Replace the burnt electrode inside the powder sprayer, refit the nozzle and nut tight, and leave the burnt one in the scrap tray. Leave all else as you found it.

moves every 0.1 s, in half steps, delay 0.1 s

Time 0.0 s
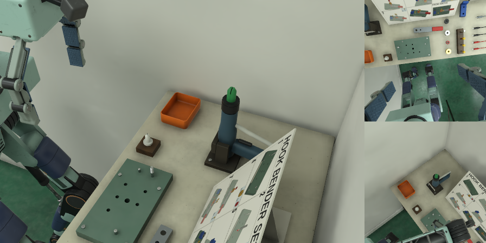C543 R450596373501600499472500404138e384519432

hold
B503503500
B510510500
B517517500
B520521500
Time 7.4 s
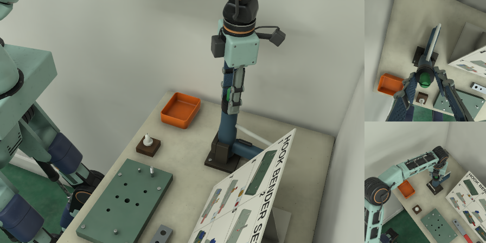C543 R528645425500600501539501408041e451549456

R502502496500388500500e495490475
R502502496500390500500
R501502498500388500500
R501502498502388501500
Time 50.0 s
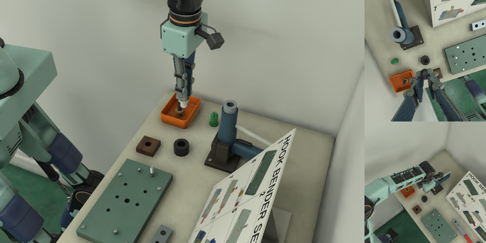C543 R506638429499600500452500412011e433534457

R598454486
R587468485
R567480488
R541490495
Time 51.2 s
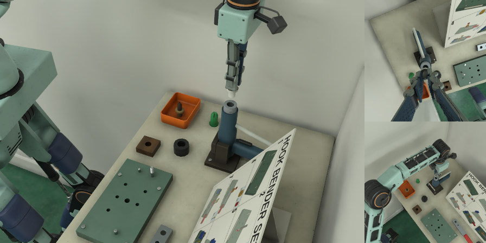C543 R529633426500600500452500412011e448547455

R498530499
R498528499
R500524500
R500522500
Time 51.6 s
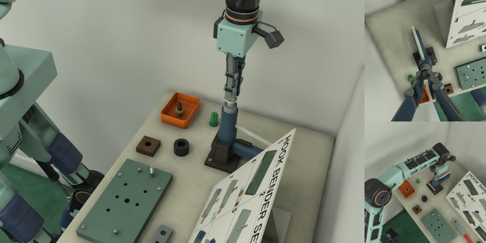C543 R529640426500600500452500412011e450548455

R500514500
hold
hold
R500502500500500500532
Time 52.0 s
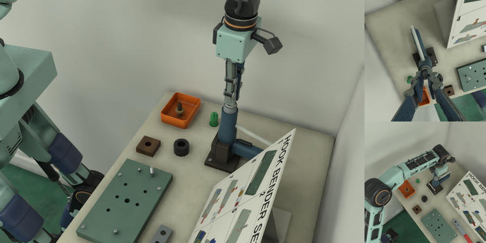C543 R529642426500600500452500412011e450548455

hold
hold
hold
hold
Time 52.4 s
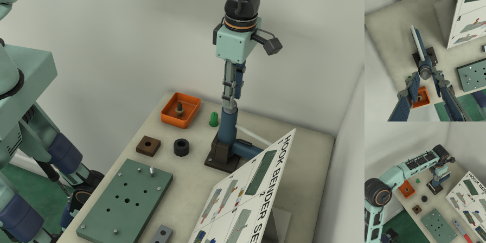C543 R529642426500600500452501412043e450548455

R502500501
R502486501
R500460500
R496442516
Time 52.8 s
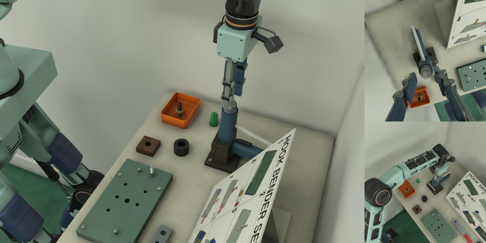C543 R529639426500600500452500412043e449547455

R492444545
R487470575
R483506593
R482542594
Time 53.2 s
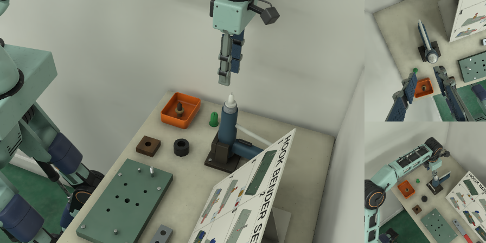C543 R526632440500600500452501412043e443543461

R485564583e493510548
R488582569
R492596553
R495604531500500500500
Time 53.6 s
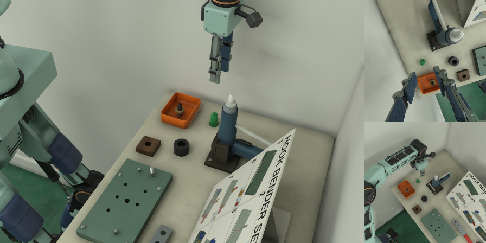C543 R524649455500600500452500412044e443547469

R498606517
R499594506
R499570502
R500542500
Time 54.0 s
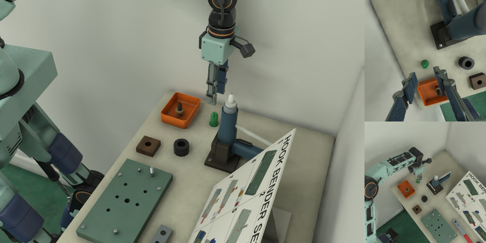C543 R523669457500600500452500412044e449554472

R500518500
hold
hold
hold
R500518500
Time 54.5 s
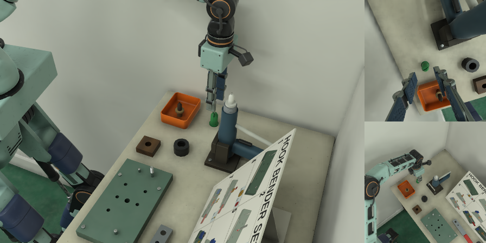C543 R523671457500600500452500412043e450555472

R500538500
R502552501
R500554500e518530509
R500544500
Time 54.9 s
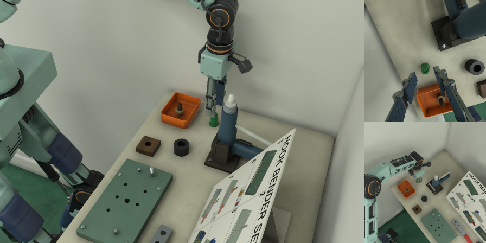C543 R523680458500600500452500412044e454560473

R500530500
R500516500
hold
R500500500
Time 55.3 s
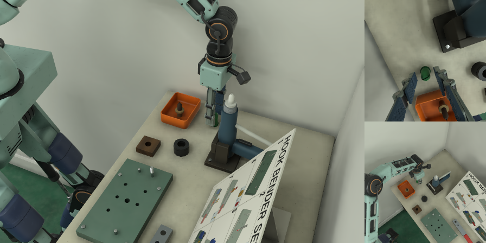C543 R523686458500600500452500412044e455562473

hold
R500500500500498500468
hold
hold
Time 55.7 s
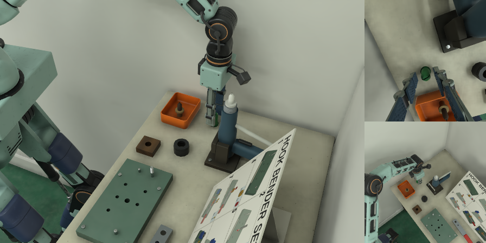C543 R523686458500600500453500412030e455562473

hold
hold
hold
R500496500500500500492
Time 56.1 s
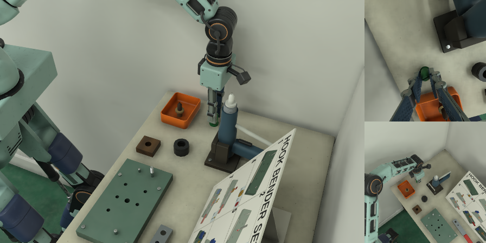C543 R523686458500600500453500412019e455562473

R500478500
R500456500
R500432500
R500416500
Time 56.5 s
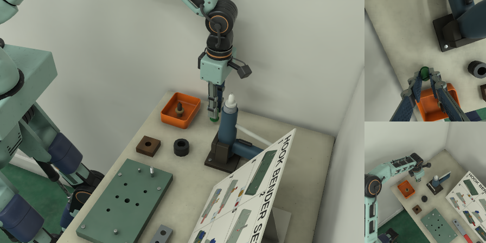C543 R523677458500600500453500412019e452557472

R499404497
R501400494
R503400481
R506404472e481472485
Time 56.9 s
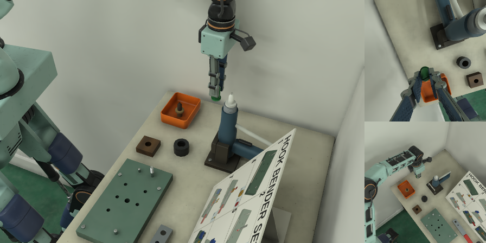C543 R523655456501600500453500412019e445548470

R506410458
R508414450
R510420439
R512428431
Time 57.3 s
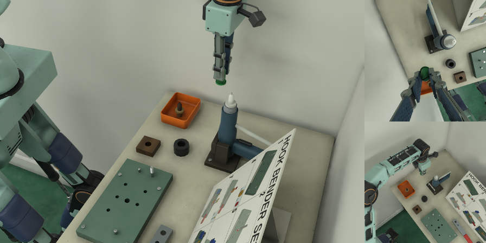C543 R525637445500600500453500412019e442543464

R514442423
R515458420
R512476430
R509492453
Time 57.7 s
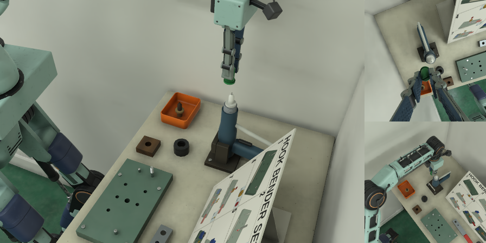C543 R528627429500600500453500412019e446544455

R504498475
hold
R500502500
hold
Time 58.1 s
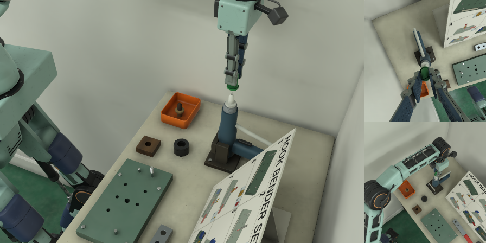C543 R529627426500600500453500412019e446544454

hold
R500500500500502500500
R500510500
R500528500
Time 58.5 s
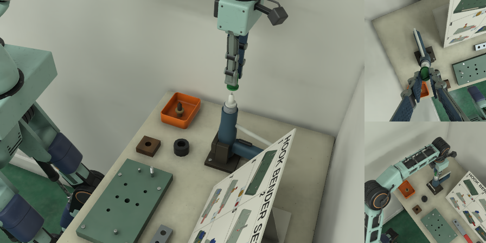C543 R529627426500600500452500412019e447544454

R500540500e510512507
R500540500e511514508
R502534501
R500530500
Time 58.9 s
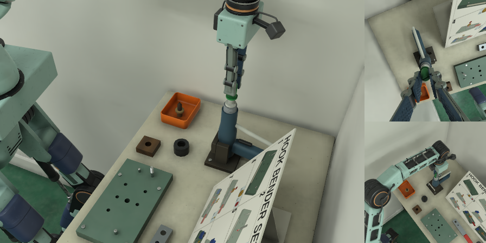C543 R529635426500600500452500412019e448547455

R500524500
hold
R500504500
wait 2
R500504500500500500540
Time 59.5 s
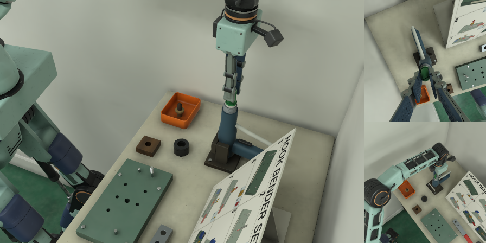C543 R529638426500600500452500412019e449547455

R500504500500500500540
R500502500500500500539
hold
hold
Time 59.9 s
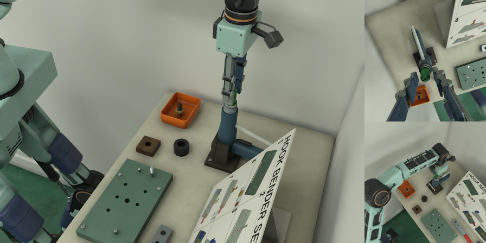C543 R529639426500600500452500412050e449547455

hold
R500486500
R500460500
R483448502
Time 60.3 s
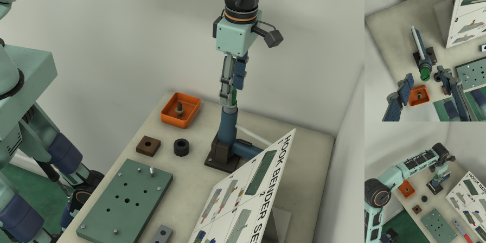C543 R529636426500600500452500412060e448546455

R454454510
R433486514
R429536514
R435576511
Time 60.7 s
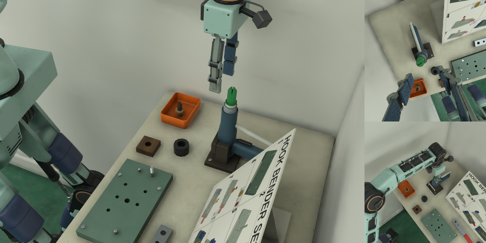C543 R519630428501600500452500412060e437537457

R442594510e490494515
R450596509e501504514
R452598509e508508511
R457598509e517514507
